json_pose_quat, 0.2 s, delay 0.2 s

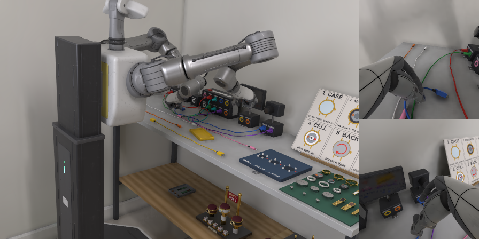R 647 -176 145, 40 42 -81, 71 -70 0, 22, tips 15 24 122, 17 77 124, 7 47 80, -11 44 71. L 564 230 30, 49 31 -82, 53 -85 0, 0, tips 19 -45 124, 19 -57 125, 7 -48 68, -11 -47 60. Base. Camera -718 -1358 655, 60 73 -32, 78 -62 6
{"right": {"position": [0.647, -0.176, 0.145], "rotation": [0.120, -0.878, -0.369, -0.281], "gripper": 0.022, "thumb": [0.015, 0.024, 0.122], "index": [0.017, 0.077, 0.124], "middle": [0.007, 0.047, 0.080], "ring": [-0.011, 0.044, 0.071]}, "left": {"position": [0.564, 0.230, 0.030], "rotation": [0.085, -0.916, -0.261, -0.292], "gripper": 0.000, "thumb": [0.019, -0.045, 0.124], "index": [0.019, -0.057, 0.125], "middle": [0.007, -0.048, 0.068], "ring": [-0.011, -0.047, 0.060]}, "base": [0.000, 0.000, 0.000]}

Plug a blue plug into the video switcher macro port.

{"right": {"position": [0.647, -0.177, 0.145]}, "left": {"position": [0.558, 0.226, 0.010], "rotation": [0.085, -0.916, -0.260, -0.292], "thumb": [0.021, -0.059, 0.117], "index": [0.022, -0.043, 0.117]}}
